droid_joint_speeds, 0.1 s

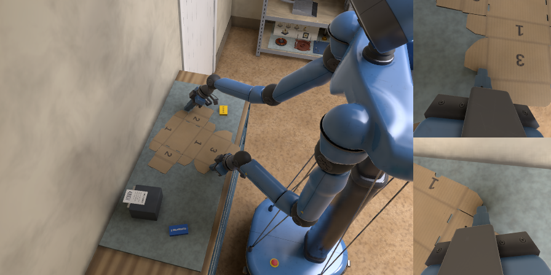R joints 19 29 53 28 -54 -51, 696 -340 30, 58 21 -79, 35 -94 1, 0. L joints -34 -6 99 -11 -57 18, 473 -12 30, 59 -21 -78, -33 -94 0, 0. Torso joints 703. Base. Camera 280 836 1336, 16 -60 -78, -97 -26 0

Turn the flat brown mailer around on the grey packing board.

[-0.09, -0.09, 0.17, -0.07, -0.02, 0.14, 1.00, 0.11, -0.05, 0.07, 0.08, 0.01, -0.13, 1.00, 0.001, 0.000, 0.000, 0.00]
